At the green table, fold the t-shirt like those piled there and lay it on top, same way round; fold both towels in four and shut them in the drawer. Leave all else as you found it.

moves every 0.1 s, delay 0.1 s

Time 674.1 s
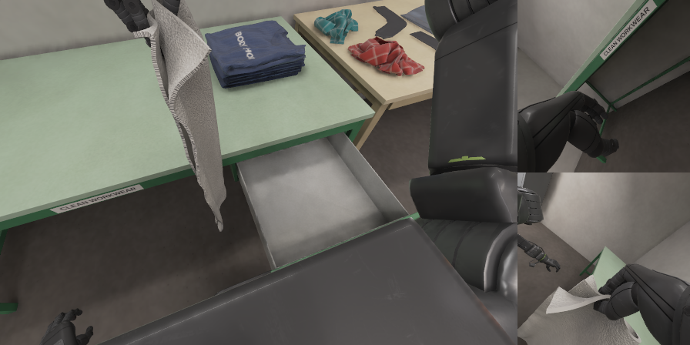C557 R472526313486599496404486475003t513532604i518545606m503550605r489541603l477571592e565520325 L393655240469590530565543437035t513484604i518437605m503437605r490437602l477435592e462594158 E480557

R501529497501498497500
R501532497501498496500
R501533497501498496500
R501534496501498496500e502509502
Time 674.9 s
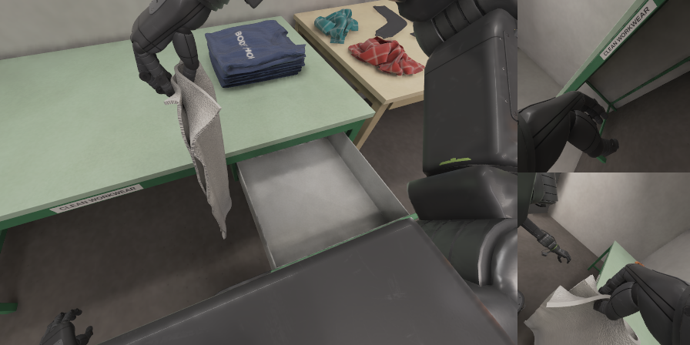C557 R472545312494600498404494471003t513532604i518545606m503550605r489541603l477571592e567525326 L393655240469590530565543437035t513484604i518437605m503437605r490437602l477435592e461594157 E480557

R501533497501498495500
R501532497501498496500
R501523497501498497500
hold
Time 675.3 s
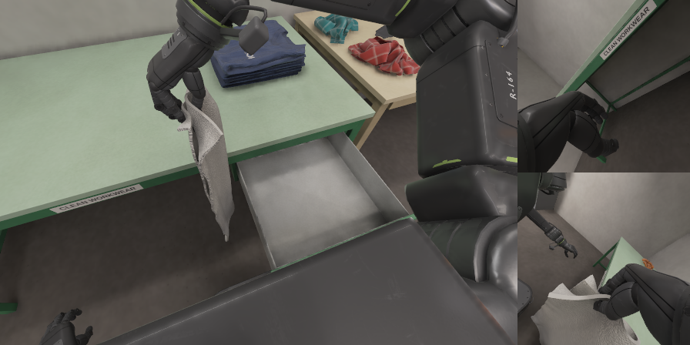C557 R473556311499600500405499469003t513532604i518545606m503550605r489541603l477571592e566529328 L393655240469591530565543437035t513484604i518437605m503437605r490437602l477435592e461594157 E480557

hold
hold
hold
hold
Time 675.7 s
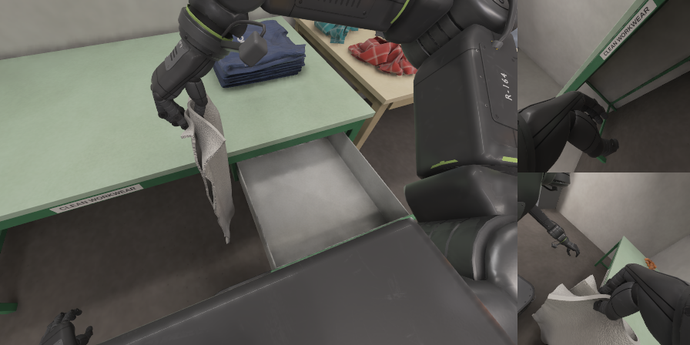C557 R473558311500600500405500469003t513532604i518545606m503550605r489541603l477571592e566530328 L393655240469590530565543437035t513484604i518437605m503437605r490437602l477435592e461594157 E480557

hold
hold
hold
hold
B500493500
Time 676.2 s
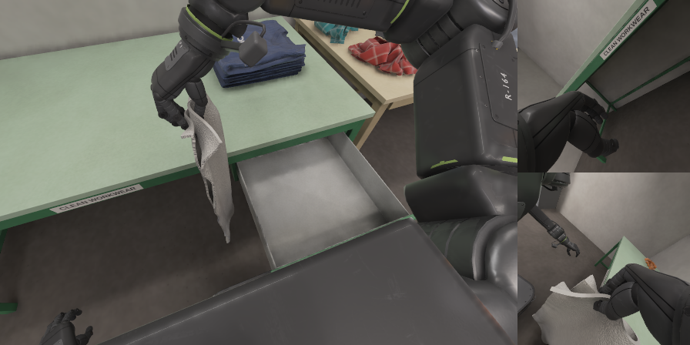C557 R473558311500600500405500469003t513532604i518545606m503550605r489541603l477571592e566530328 L393655240469590530565543437035t513484604i518437605m503437605r490437602l477435592e461594157 E480557

B500481500
B500467500
B500456500
B500447500
